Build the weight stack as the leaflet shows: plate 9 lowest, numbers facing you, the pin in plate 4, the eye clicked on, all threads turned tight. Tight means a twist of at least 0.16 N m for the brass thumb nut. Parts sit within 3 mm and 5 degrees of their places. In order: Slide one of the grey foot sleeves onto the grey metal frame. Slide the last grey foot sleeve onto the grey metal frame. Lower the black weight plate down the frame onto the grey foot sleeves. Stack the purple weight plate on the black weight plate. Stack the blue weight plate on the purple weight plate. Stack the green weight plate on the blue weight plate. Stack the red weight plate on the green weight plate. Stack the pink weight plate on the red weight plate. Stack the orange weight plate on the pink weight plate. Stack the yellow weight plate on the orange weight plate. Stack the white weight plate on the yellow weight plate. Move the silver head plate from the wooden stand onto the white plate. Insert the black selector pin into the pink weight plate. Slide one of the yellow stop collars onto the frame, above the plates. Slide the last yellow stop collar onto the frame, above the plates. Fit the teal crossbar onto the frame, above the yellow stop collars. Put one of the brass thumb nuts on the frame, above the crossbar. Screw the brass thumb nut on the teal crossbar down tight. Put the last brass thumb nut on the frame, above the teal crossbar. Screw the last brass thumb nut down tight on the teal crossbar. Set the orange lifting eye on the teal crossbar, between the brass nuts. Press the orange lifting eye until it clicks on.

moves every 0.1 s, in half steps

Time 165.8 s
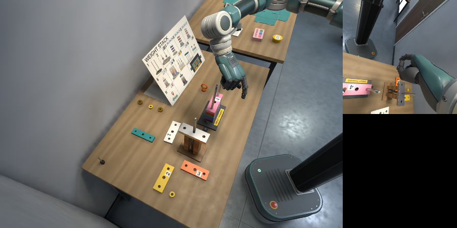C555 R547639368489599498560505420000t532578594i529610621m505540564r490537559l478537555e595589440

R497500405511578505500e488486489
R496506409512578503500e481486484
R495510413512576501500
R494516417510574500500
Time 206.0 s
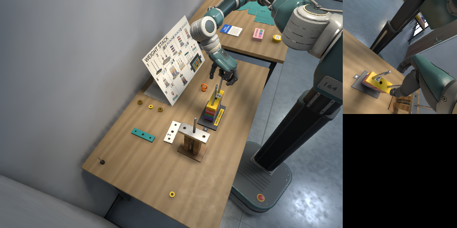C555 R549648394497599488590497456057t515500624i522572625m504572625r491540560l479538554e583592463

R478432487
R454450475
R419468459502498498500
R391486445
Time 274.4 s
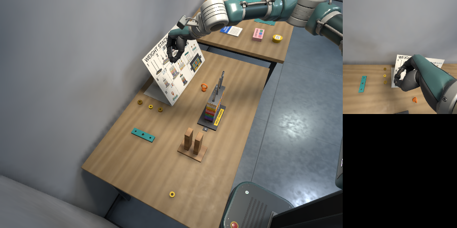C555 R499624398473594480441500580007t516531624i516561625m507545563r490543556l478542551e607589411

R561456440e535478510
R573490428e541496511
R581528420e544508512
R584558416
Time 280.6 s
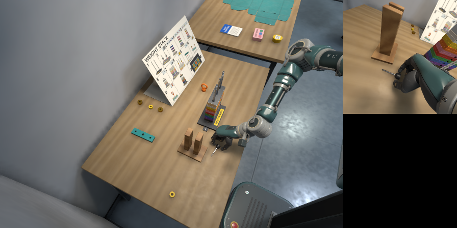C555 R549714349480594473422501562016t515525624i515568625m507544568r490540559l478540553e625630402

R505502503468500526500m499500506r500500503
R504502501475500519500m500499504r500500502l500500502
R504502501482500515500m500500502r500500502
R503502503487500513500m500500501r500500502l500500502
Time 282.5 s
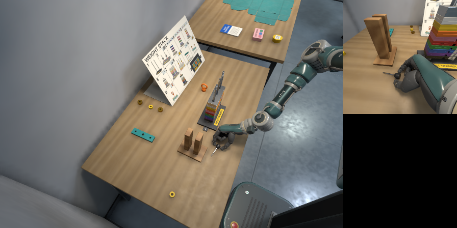C555 R549715349462579452423501563012t515528624i516565625m506543574r490540566l479540559e639632401

Rt500503500i500495500
Rt500503500i500495500
Rt500503500i500499500
Rt500503499i500496498
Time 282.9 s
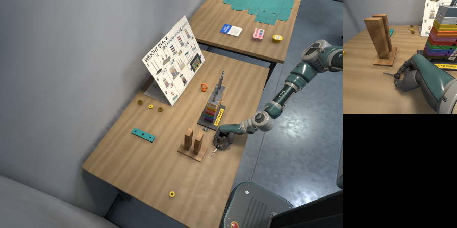C555 R549715349462579452423501563008t515530624i516562626m506543574r490540566l479540559e639632401

Rt500507498i501491497m500500497r500500498l500500498
R500500498t501511497i502487496r500500497
Rm500500497l500500497
Rt501512497m500500497r500500497
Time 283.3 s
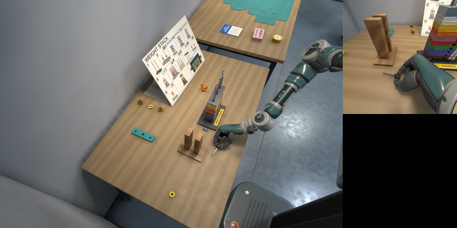C555 R549715349462579452423501563007t515530624i516560625m507544571r490540563l479540557e639632401

Rm500500497r500500497l501500498
Rt501513496m500500497r500500497l501501498
hold
R500496498m500500497r500500497l500500498
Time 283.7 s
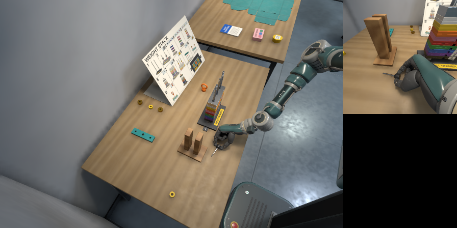C555 R549715349462579452423501563007t515531624i516560625m507544568r491540560l479540554e639632401

R500484498
R502468500502502500500m500500497r499501498l500500498e501478513
R516450510502512502500e519470515
R533438520501526504500m500501498r500501499l500501498e543470511
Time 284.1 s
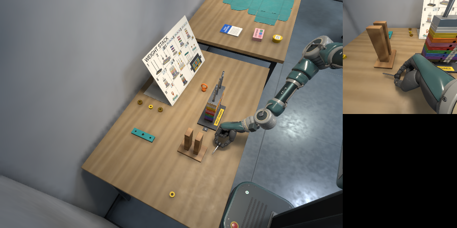C555 R550708350460579454425500566006t515531624i516560625m507544564r490541558l479540552e640628403

R549442527504546509500e552490497
R554456533508564512500m500501499r500501499l500501499e545514483
R552468534510570512500e528530475
R546474533510568512500e514540472
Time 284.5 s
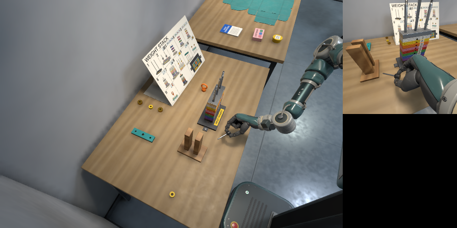C555 R560698359440578480459492591007t515531624i516560625m507545563r490542557l478542551e650629400

R545474539513572513500t502512497r499501499e505550466
R545474545516578512500e511566449
R539478547517578508500e519574434
R530484550515572505500e516572428
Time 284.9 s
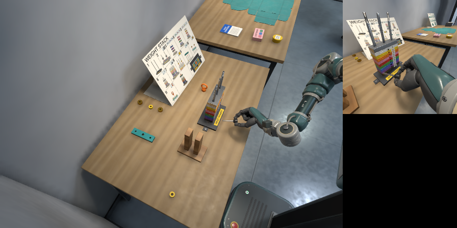C555 R569692370435572523513481597007t515531624i516560625m507545563r490542556l478542551e652642390

R510490549512556503500e505556440
R492498545508540500500e493542456
R482504533506524501500e488528471
R482506516504510501500e492516482
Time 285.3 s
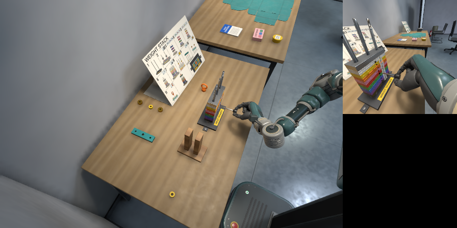C555 R569691381445569547543475587007t515531624i516560625m507545563r490542556l478542551e652651380

R489502506e498508491
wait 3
Rr500501500l501499502
hold
hold
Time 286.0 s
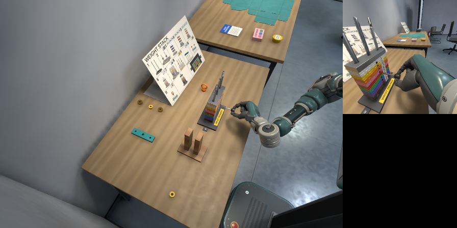C555 R568691382445569548543475586007t515531624i516560625m507545563r490543556l479541552e651653379

Rl501499501
hold
Rl501499501
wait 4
R496500499502500502500e506502493
R493500503e508504490
R493500503502498502500e508504490
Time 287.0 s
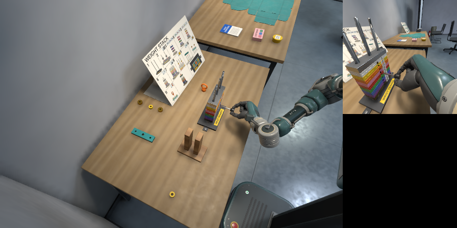C555 R567691383445568548544475586007t515531624i516560625m507545563r490543557l479540553e652653378

R493500503e508504492
R493500503e507506489
R491498502e505508489
R491498502e503508488
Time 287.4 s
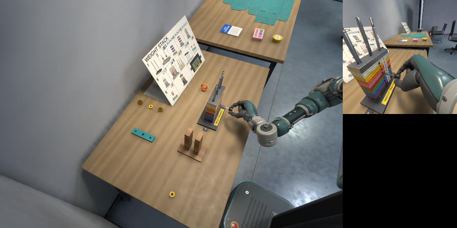C555 R565691384444567548543475587007t515531624i516560625m507545563r490543557l479540553e653655375

R491498502e503506488
R491500502e503506488
R491500502e501506488
R491498504e501508488
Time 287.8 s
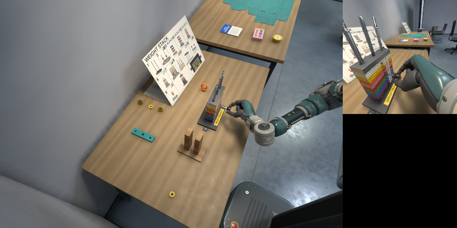C555 R563691385444568548543475587007t515531624i516560625m507545563r490543557l479540553e653656372

R491498502e501508488
R491500502e501506488
R491500502e501506486
R491498502e501508486
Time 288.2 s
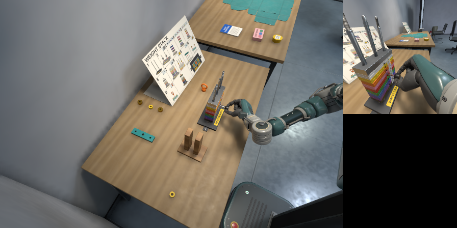C555 R561691386444567548543475587007t515531624i516560625m507545563r490543557l479540553e653658369

R491498502e498506489
R491498504
R491498502
R489498502
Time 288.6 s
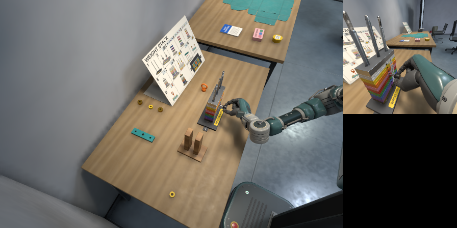C555 R559691387444567548543475587007t515531624i516560625m507545563r490543557l479540553e652659368

R489500502
R491500504
R491498502
R491498502
